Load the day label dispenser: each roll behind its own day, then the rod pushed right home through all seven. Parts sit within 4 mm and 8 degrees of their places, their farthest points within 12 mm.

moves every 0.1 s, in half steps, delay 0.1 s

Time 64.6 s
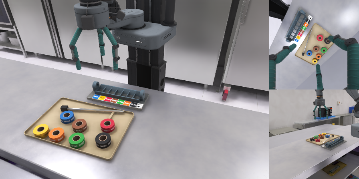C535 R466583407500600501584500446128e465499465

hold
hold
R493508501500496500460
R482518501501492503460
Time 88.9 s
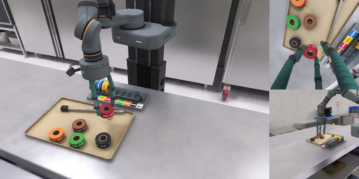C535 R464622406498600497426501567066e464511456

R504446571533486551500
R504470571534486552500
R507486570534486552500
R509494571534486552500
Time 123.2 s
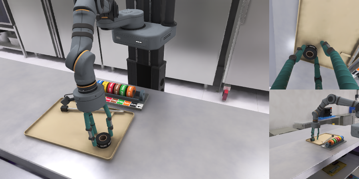C535 R463643380509599489437514576065e458536437

R501462503
R503442508503500503500
R510424522510496513500
R521414537517492522500
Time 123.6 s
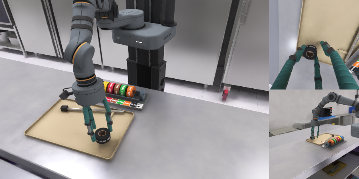C535 R463633381507599491437512576065e460528440

R535414554524488534500
R542422568531486544500
R545442572534486547500
R545462572534486547500
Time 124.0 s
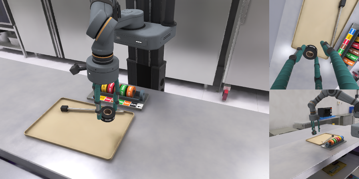C535 R471615394481598507430481569065e479518441

R545480572534486547500
R546492574534486547500
R548496575534486547500
R549498573534486547500
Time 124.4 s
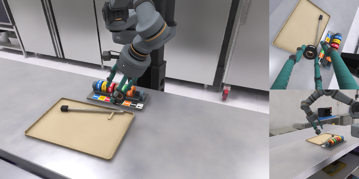C535 R480611410448581526437443553065e502522437

R549500573535484545500
R549500573533484545500
R549504573532486547500
R548512571531486544500
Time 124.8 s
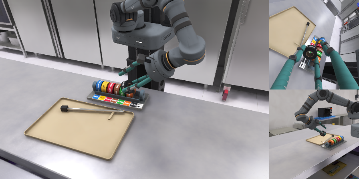C535 R491611426421551535457414528065e527536436

R542524559527488538500
R531530548520492528500
R516526529513496516500
R506516511505498504500
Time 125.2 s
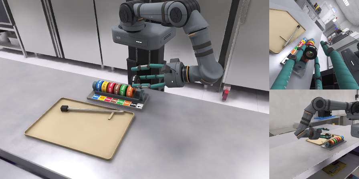C535 R499616438408521535481402508065e544553437

hold
hold
R500500500
hold
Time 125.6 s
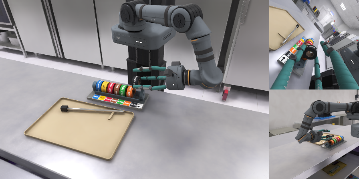C535 R499617439408520534481402507065e544553437

hold
R500504500e492510503
R500512500e492516503
R497528501
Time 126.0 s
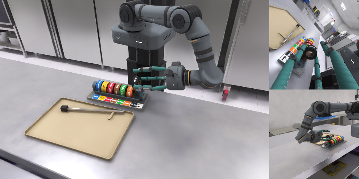C535 R499619439408520534481402507065e543555438

R500542500
R503546499
R500544500501500498500
R498536499
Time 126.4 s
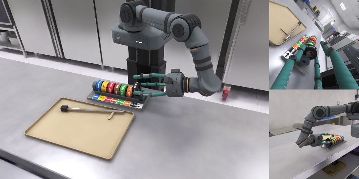C535 R499628439408520535482402507065e544564437

R498524499
R501514498
R502506501500500500512
hold
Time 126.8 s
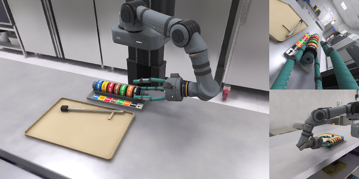C535 R499632439408520535481402507065e544568437

R500500500
hold
hold
hold
R503492499
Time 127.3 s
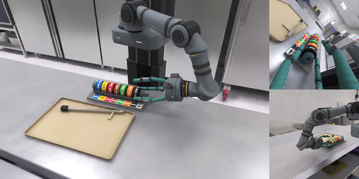C535 R499632439408520535481402507077e544568437

R505482498
R511460496
R511442494498502499500
R495442491490510498500
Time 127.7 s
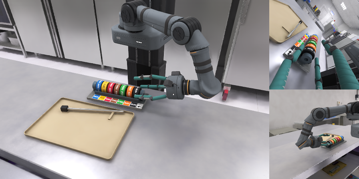C535 R501625438409521535481402507077e545560437

R470452489482518497500
R443470486473528493500
R424486485465538489500
R415494485462542488500
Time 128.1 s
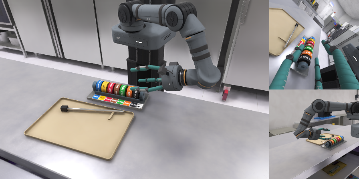C535 R493617435416532545479406527077e528546432

R415496485459542489500
R415498485459542489500
R414498487460542487463e368448509
R414496487460542487500e369448520
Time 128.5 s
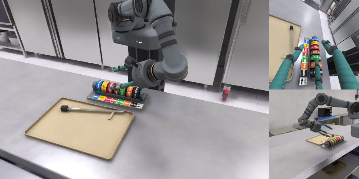C535 R474616432437554556485421560077e500534431

R414496487459542489500e375450531
R416496488459540489500
R416496488460540487500
R416496488460542487500
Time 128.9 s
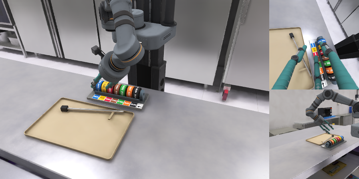C535 R455615429460576551502445583048e473523440

R413496489459542489500
R413498489459540489500
R415500490460540487500
R417512490460540487500
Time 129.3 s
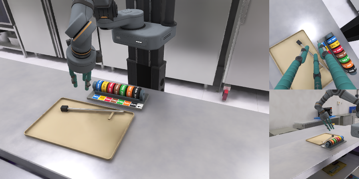C535 R436615426482592534527471592040e451515453

R418530489459540489500
R423552491461538490500
R434566491467532490500
R457570494477522492500
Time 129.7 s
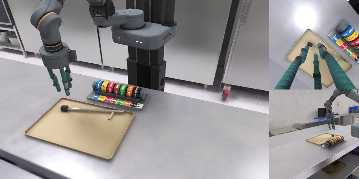C535 R419623424497600509553494585040e435516464

R478566495486512496500
R494546498
R502524501
R502510501
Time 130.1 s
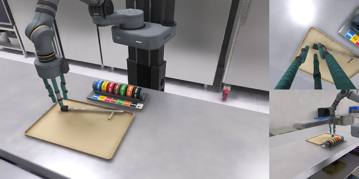C535 R414634423500600501560499580040e430521464

hold
hold
hold
R501502498
R501506498
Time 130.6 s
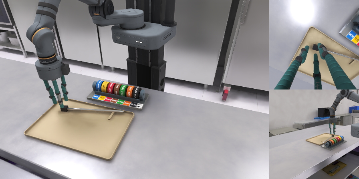C535 R414636423500600501559500580040e430522464

R501518498498500499500
R501528498
R500532500
R501530498500502500460
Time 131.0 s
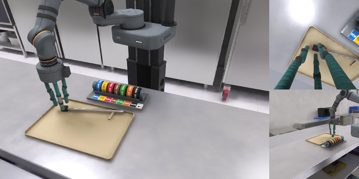C535 R414639423500600500559500581040e430524463

R500522500
R500510500
hold
hold
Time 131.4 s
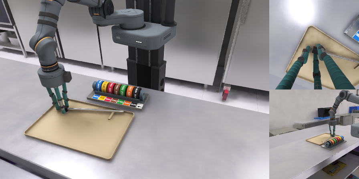C535 R414644423500600500560500580027e429527461

R500500500
hold
hold
hold
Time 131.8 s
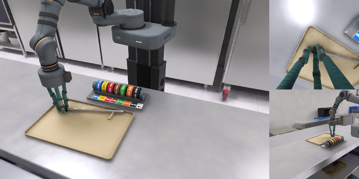C535 R414644423500600500560500580026e429527461

R500494500
R500484500
R500460500
R502440501
R501430503
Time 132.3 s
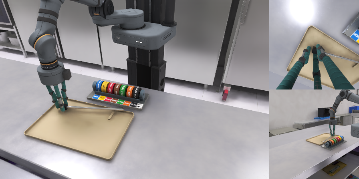C535 R414640423500600500560500580026e430524463

R499434502e508468527
R500454500
R500476500
hold
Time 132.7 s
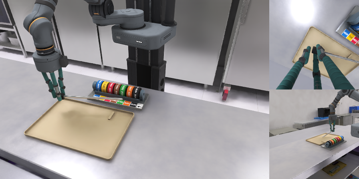C535 R414626423500600500560500580026e432517468

hold
hold
hold
R509494499498506499500
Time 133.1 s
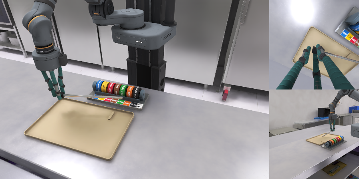C535 R414625423500600500560500580026e432516468

R525488498499514497500
R559480499500534496500
R592478498499554493500
R615486497497566492500
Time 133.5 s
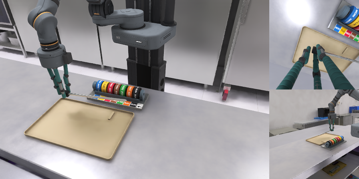C535 R426622423503600498578499562026e438512470

R623494496497574492500
R625498497496576494500
R628500496498576495500
R631500495500576496500
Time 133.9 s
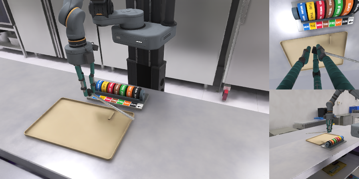C535 R454621422503600493599497510026e452507470

R629500494501576498500
R629500492499578497500
R629500492499578497500e577508487
R630500491499576497500
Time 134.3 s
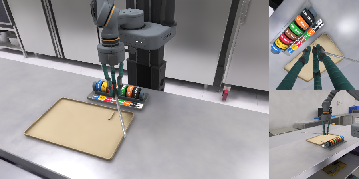C535 R479621421500600493592497460026e466505468

R630500491499576497500
R629500488499576497500
R630500486499576497500
R628500485498578499500
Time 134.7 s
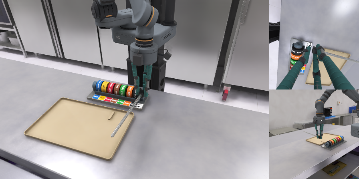C535 R511621418496600494549497413026e489510462

R626498485498578499500
R626500485499576497500
R624500484499576497500
R625500482498576499500
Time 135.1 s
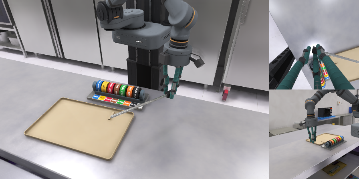C535 R539621415493600498492497400026e509518454

R625500482498576499500
R623504483498574499500
R616510482498572499500
R596528485498560499500
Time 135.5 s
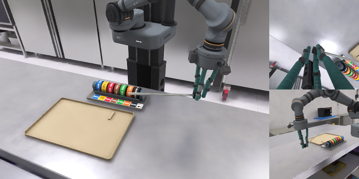C535 R563622412492600502445497417026e525526449

R570548489496544498500
R537560494497524497500
R512560497
R499542497
